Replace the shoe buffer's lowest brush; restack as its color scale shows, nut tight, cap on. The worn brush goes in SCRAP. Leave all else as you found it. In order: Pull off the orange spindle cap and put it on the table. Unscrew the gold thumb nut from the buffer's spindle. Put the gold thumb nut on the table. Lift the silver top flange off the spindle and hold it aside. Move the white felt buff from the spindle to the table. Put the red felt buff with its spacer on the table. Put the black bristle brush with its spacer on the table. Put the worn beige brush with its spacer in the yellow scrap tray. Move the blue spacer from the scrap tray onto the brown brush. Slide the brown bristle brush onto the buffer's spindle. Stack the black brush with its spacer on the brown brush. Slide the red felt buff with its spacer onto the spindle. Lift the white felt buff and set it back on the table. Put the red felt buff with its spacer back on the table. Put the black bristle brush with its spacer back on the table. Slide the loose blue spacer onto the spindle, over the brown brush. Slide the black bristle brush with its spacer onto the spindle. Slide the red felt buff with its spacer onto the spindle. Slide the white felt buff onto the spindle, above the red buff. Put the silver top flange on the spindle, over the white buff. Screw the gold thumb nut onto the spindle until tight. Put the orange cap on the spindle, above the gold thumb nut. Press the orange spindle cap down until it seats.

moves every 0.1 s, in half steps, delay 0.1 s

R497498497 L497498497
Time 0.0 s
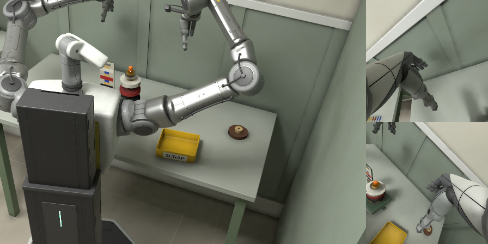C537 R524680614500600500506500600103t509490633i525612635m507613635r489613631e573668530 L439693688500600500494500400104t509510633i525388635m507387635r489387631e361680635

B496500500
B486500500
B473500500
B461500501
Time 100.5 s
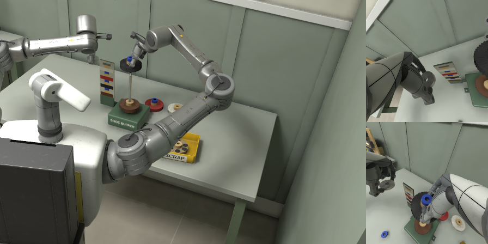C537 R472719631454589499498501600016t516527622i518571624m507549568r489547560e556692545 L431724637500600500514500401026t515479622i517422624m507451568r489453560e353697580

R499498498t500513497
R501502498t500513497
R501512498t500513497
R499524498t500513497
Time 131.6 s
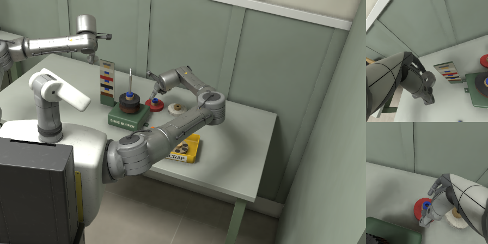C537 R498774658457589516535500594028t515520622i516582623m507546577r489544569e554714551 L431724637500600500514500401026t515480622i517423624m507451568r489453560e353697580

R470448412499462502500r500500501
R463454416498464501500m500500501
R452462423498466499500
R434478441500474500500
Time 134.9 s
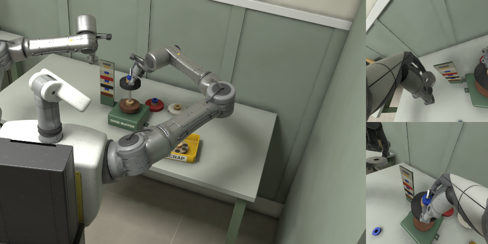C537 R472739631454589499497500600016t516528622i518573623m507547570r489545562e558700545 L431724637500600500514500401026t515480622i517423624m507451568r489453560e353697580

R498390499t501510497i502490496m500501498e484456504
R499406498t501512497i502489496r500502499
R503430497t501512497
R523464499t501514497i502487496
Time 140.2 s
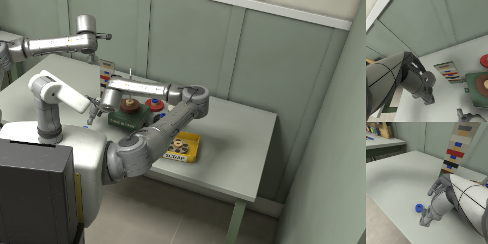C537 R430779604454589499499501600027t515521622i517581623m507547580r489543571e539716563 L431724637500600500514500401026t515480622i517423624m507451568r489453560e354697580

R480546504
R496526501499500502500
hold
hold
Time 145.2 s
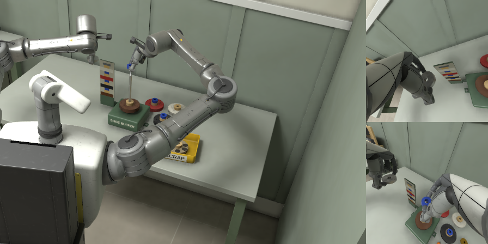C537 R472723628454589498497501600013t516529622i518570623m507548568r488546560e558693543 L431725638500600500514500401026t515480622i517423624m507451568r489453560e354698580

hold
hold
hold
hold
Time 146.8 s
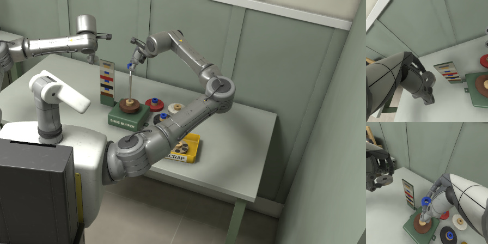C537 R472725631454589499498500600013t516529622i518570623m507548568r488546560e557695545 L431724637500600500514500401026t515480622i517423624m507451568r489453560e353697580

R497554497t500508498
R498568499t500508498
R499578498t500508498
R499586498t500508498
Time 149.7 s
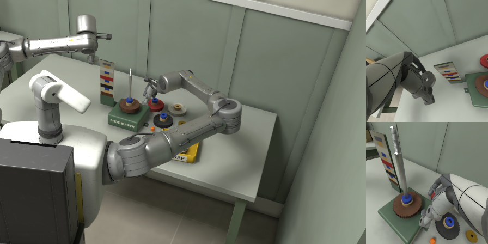C537 R490766631454589503504499600029t514519623i516583624m507547578r489544568e566712537 L431724637500600500514500401026t515480622i517423624m507451568r489453560e353697580

R561546499500534500500
R556544500500532500500
R554544500500530500500e504504495
R542534498500526500500
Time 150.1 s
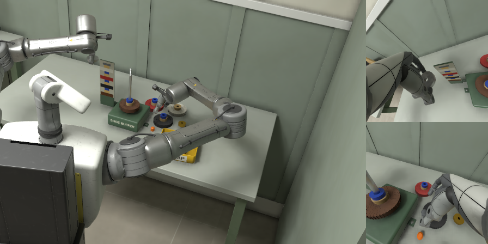C537 R504777632455588513528500596029t514519623i516583624m507547580r490544571e570713532 L431724637500600500514500401026t515480622i517423624m507451568r489453560e353697580

R528522498501518498500
R513510498499510498500
R502502499
hold
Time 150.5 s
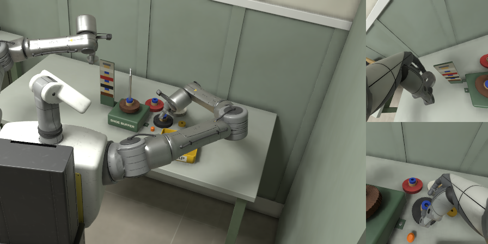C537 R512783632457588519541500591029t514519623i516583624m507547580r490544571e571713530 L431724637500600500514500401026t515480622i517423624m507451568r489453560e353697580

hold
R497514497t500501500i500498500
R495530494t501504500i501495500
R497536495
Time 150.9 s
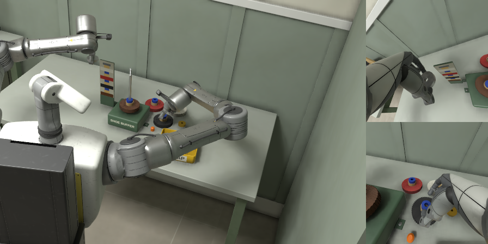C537 R512784632458589519541500591029t514519623i516582624m507547580r490544571e570714531 L431724637500600500514500401026t515480622i517423624m507451568r489453560e353697580

R499528498i501495500
R497516497i500495500
Ri500495500
Rt500503500i500495500
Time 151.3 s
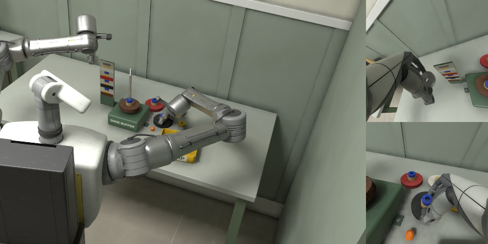C537 R512791632458589519541500591022t515523623i517576624m507547580r490544571e570717532 L431724637500600500514500401026t515480622i517423624m507451568r489453560e353697580

Rt501505500i500500499
Rt501505500i500501500
Rt500501500i500499500
Rt500504498i501492498m500500499r500500499
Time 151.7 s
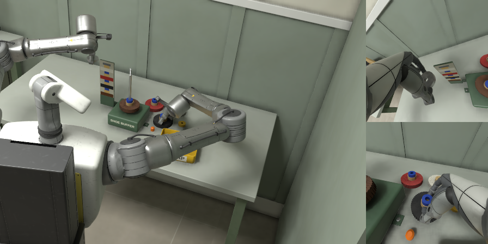C537 R512791632458589519541500591018t516526623i517574623m507547580r490544571e570717532 L431724637500600500514500401026t515480622i517423624m507451568r489453560e353697580

Rt500508498i502487496m500500497r500500497
Rt501513496i503485494m500500496
R498494499t500513497i502487495r500500497
R498478499t501514496i502487495m500500497r500500497
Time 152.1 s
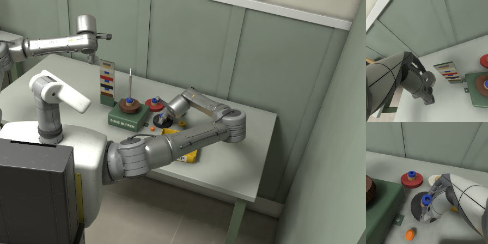C537 R512791632458589519541500591016t516527622i518571623m507547577r490544568e570717532 L431724637500600500514500401026t515480622i517423624m507451568r489453560e353697580

R497456497502498501500t501514496m500500497r500500497
R492428498502494501500t501514496m500500497r500500497
R488408498500488500500t501514497m500500497r500500497
R482400499501484498500t501514497m500500497r499501497
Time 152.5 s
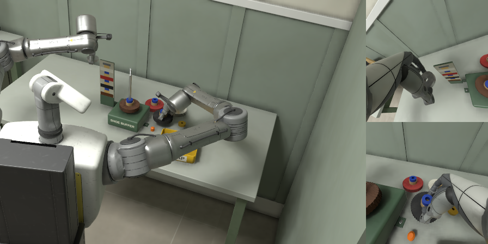C537 R511782632457588519540500592015t516527622i518571623m507547573r490544565e571713530 L431724637500600500514500401026t515480622i517423624m507451568r489453560e353697580

R480400498500482500500t501514497m500500497r499501497
R480398498500480500500t501514497m500500497
R480400498500480500500t501514497m500501498r500501498
R478400497500480500500t501514497m500501498r500502499
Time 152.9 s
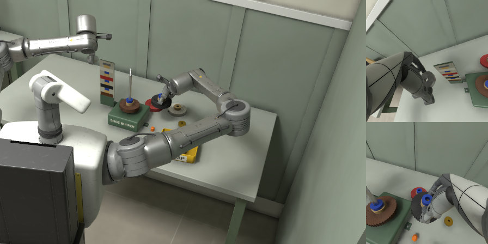C537 R507760632456589513527499596015t516527622i518571623m507547570r489545561e571705528 L431724637500600500514500401026t515480622i517423624m507451568r489453560e353697580

R479398500500480500500t501514496m500501499e488476513
R479400500500480500500t501514496m500501499
R478400497500480500500t501514496
R471402498500482500500t501513497
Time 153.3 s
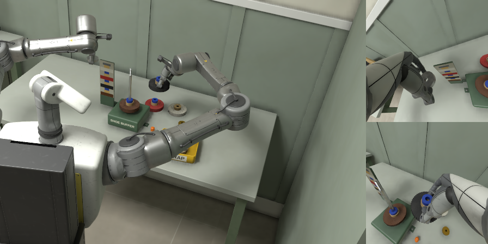C537 R503739632455589506512499599016t516527622i518571623m507548568r489547560e569700530 L431724637500600500514500401026t515480622i517423624m507451568r489453560e353698580

R461408497500482500500t500513497
R437432496500486500500t500513497
R416456496500492500500t501514497
R406482495500496500500t501514496e462482543
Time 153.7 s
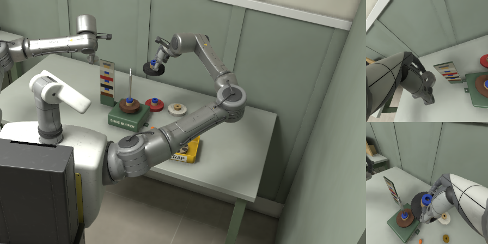C537 R494720631454589500499500600016t516527622i518571623m507549568r489547560e565695535 L431724637500600500514500401026t515480622i517423624m507451568r489453560e353698580

R406500493t501514496e463484539
R423504493t501514496
R445502494t500513497
R472500496t500513497
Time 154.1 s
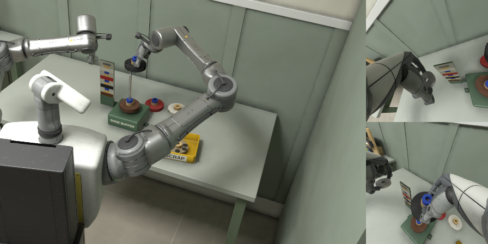C537 R475719631454589499498500600016t516527622i518571623m507549568r489547560e557691543 L431724637500600500514500401026t515480622i517423624m507451568r489453560e353697580

Rt500513497
Rt500514497
Rt500514496
Rt500514496
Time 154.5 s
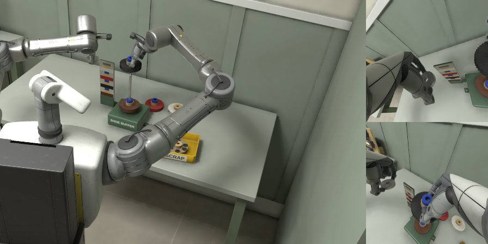C537 R472719630454589499498500600016t516527622i518571623m507549568r489547560e556691544 L431724637500600500514500401026t515480622i517423624m507451568r489453560e354697580

R498500499t500514496
R499504502t500514497
R500512500t500513497
R499522498t500514497
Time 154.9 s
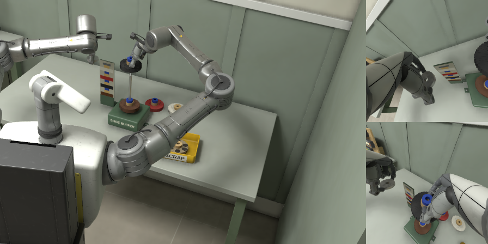C537 R472720631454589499498500600016t516527622i518571623m507549568r489547560e556691544 L431724637500600500514500401026t515480622i517423624m507451568r489453560e353697580

R499538498t500514496
R499552498t500514496
R499566498t500514496
R499576498t500514497
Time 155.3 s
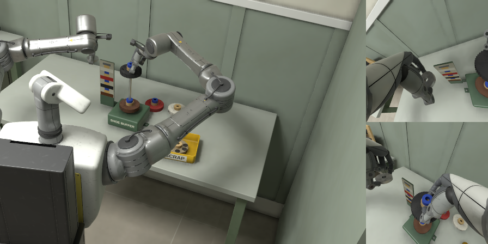C537 R472728631454589499498500600016t516527622i518571623m507549568r489547560e557695545 L431724637500600500514500401026t515480622i517423624m507451568r489453560e353697580

R497586497t500513497
R499592498t500513497
R499588498t500513496e503536505
R499578496t500514496
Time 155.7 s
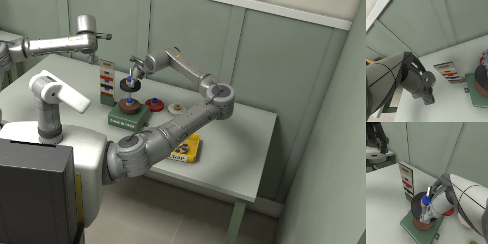C537 R472747631454589499498500600016t516527622i518571623m507549568r489547560e558703545 L431724637500600500514500401026t515480622i517423624m507451568r489453560e353697580

R497556495t500514496
R499534498t500513497
R499516498t500513497
Rt500513497
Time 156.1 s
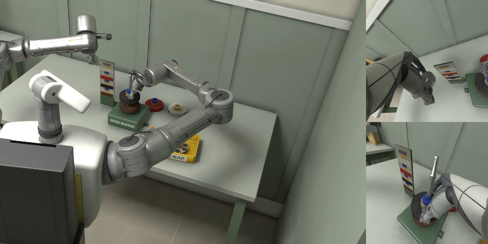C537 R472760631454589499497500600016t516527622i518571623m507549568r489547560e559708546 L431724638500600500514500401026t515480622i517423624m507451568r489453560e353697580

Rt500513497
Rt500513497
Rt500510497i502489496
R499498498t500503499i501496499
R499500498t500499500i500501500
hold
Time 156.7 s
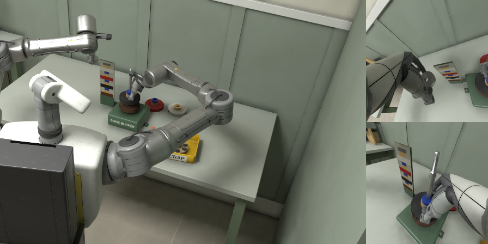C537 R472761631454589499498500600017t516527622i518571623m507549568r489547560e559709546 L431724637500600500514500401026t515480622i517423624m507451568r489453560e353697580

Rt500499500
Rt500499500i500501500
R501498498t499497500i499502500
R520490498t499492500i499508499m500499504r500499503
R542484500t498489502i498511500m500498507r500497506
R565482505500502500500t499494501i499508500m500498508r500497507
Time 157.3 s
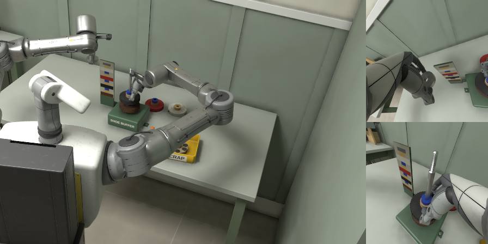C537 R474761631454589499498500600023t515523622i517576623m507548568r489547561e560709545 L431724638500600500514500401026t515480622i517423624m507451568r489453560e353697580

R577490515500506500500t500499500i500503500m500499507r500498507
R566516539500516500500m500500505
R547544560500526500500i500499500m500501504r500500503
R531560572500532500500t500501500
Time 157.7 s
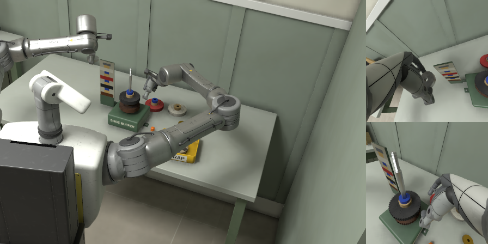C537 R489760636454589502504500600031t514518622i517583623m507546578r489543569e564710540 L431724637500600500514500401026t515480622i517423624m507451568r489453560e353697580

R526564575502534501500
R526564575502534499500e456524547
R525562570502532499500e454524549
R518550558502526499500
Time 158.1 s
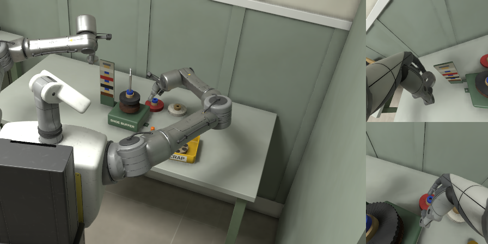C537 R496774652455589512527501596030t514519622i516583623m507547580r489544571e557715548 L431724638500600500514500401026t515480622i517423624m507451568r489453560e353697580

R511534541502520499500r500500501
R504516522502512499500
hold
hold
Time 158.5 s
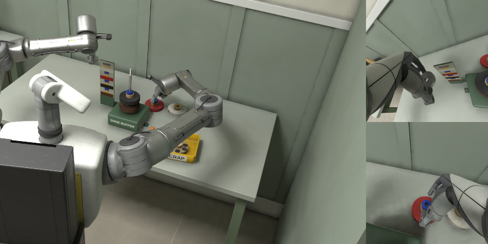C537 R500783662457589519541500591030t514519622i516583623m507547580r489544571e551719554 L431724638500600500514500401026t515480622i517423624m507451568r489453560e353697580

hold
hold
hold
R499514496t500503500i500497500
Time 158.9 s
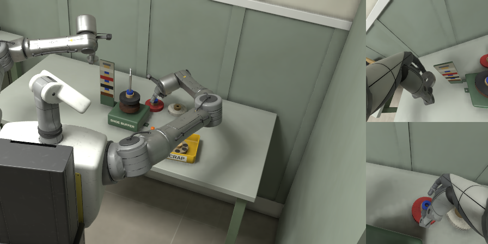C537 R500783662458589519541500591030t514519622i516583623m507547580r489544572e551719554 L431724637500600500514500401026t515480622i517423624m507451568r489453560e353697580

R499530496t501504500i501495500
R499536496
R499530498i500495500
R499516498i500495500
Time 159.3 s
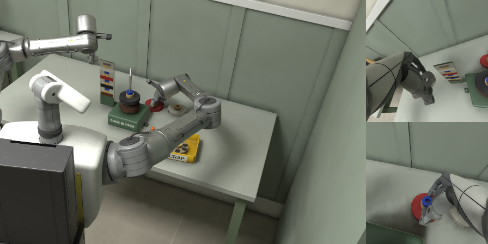C537 R500789662458589519541500591024t515522622i517578623m507547580r489544572e550721554 L431724637500600500514500401026t515480622i517423624m507451568r489453560e353697580

Rt500501500i500495500
Rt501504500i501495500
Rt501505500i500500501
Rt501505500i500501500
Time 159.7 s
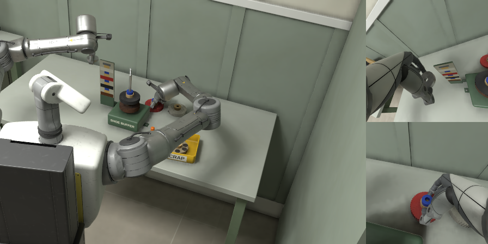C537 R500791662458589519541500591019t515524622i518572624m507547580r489544572e550723554 L431724637500600500514500401026t515480622i517423624m507451568r489453560e353697580

Rt500502499i500497499
Rt500506498i501490496m500500498r500500497
Rt500510497i502485494m500500496
Rt501512497i503486495r500500497
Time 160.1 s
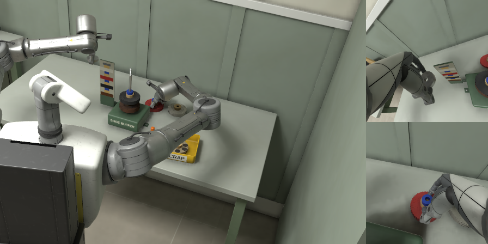C537 R500791662458589519541500591017t516526622i518571623m507547579r489544570e550723554 L431724637500600500514500401026t515480622i517423624m507451568r489453560e353697580

R497494497t501513497m500500497r500500497
R497478497t501514497m500500497r500500497
R497454497500498500500t501514497m500500497r500500497
R494428492500494500500t501513497i501487495m500500497r500501497
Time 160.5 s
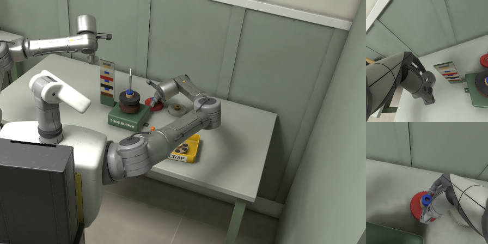C537 R500788662458589519541500591016t516527622i519571623m507547574r489544566e550722554 L431724638500600500514500401026t515480622i517423624m507451568r489453560e353697580

R491408487500488500500t501513497m500500497r500501497
R486398485500484500500t501513497m500500497r500501497
R484398483500482500500t501513497m500500497r500501497
R482400482500480500500t501513497m500500497
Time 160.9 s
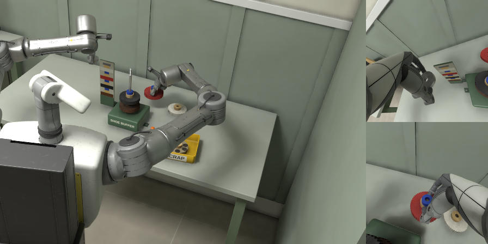C537 R498769660456589515532500595016t516527622i518571623m507548571r489545563e553714552 L431724637500600500514500401026t515480622i517423624m507451568r489453560e353697580

R484400483498480499500t501513497m500501498r500501498
R482398482500480500500t501513497m500501498r500501499
R482396482500482500500t501513497
R482398482500482500500t501513497
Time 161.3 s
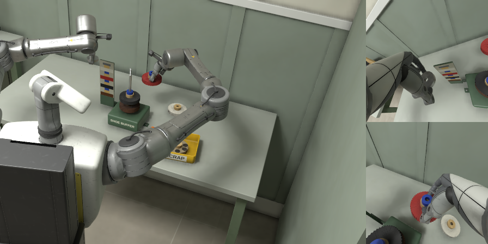C537 R495747656455589509518500598016t516527622i518571623m507548568r489546560e555707550 L431724637500600500514500401026t515480622i517423624m507451568r489453560e353697580

R482400482500480500500t501513497
R477402479499480502500t501513497
R471408470499482502500t501513497
R456430453500486500500t501513497e495466496
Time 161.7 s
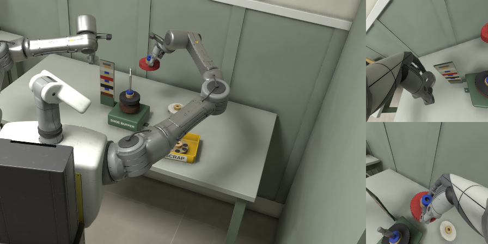C537 R490726652454589502504500600016t516527622i518570623m507549567r489546560e553701550 L431724638500600500514500401026t515480622i517423624m507451568r489453560e353697580

R442454437500490500500t501513497
R436480427t501513497
R438500429t501513497
R450506443t500513497
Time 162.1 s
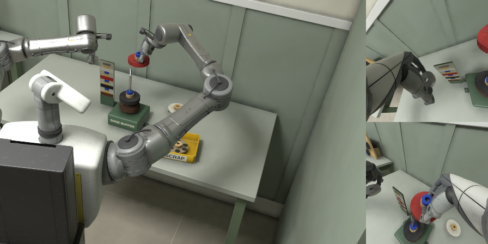C537 R478718638454589500498499600016t516527622i518570623m507549567r489546560e555694547 L431724637500600500514500401026t515480622i517423624m507451568r489453560e353697580

R463504457t500513497
R480500477t500513497
R492498491t500513496
Rt500513496
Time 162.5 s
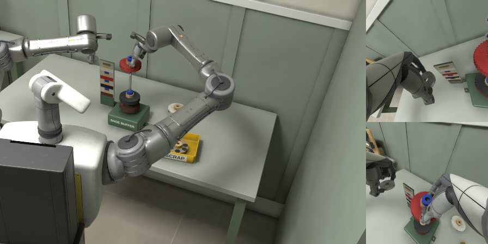C537 R472719631454589499498500600016t516527622i518570623m507549567r489546560e556692545 L431724637500600500514500401026t515480622i517423624m507451568r489453560e353697580

Rt500513497
Rt500513497
R501500498t500513497
R500504500t500513497
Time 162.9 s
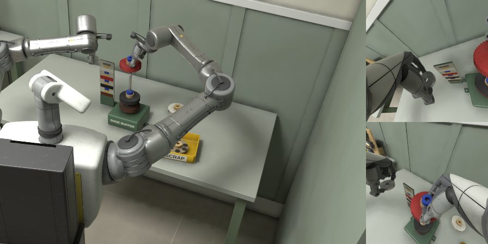C537 R472719631453588499498500600016t516527622i518570623m507549567r489546560e556692545 L431724637500600500514500401026t515480622i517423624m507451568r489453560e353697580

R500512500t500513497
R499524498t500513497
R499538498t500513497
R499550498t500513497
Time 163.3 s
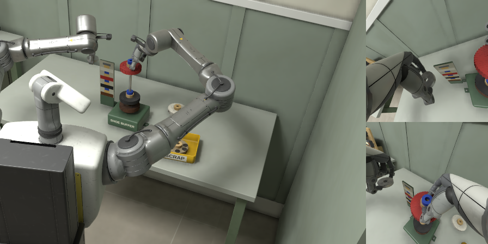C537 R472723631453589499498500600016t516527622i518570623m507549567r489546560e557694545 L431724637500600500514500401026t515480622i517423624m507451568r489453560e353697580

R497564497t500513497
R499574498t500513497
R499578496t500513496e503532505
R499576496t500513496e500530506
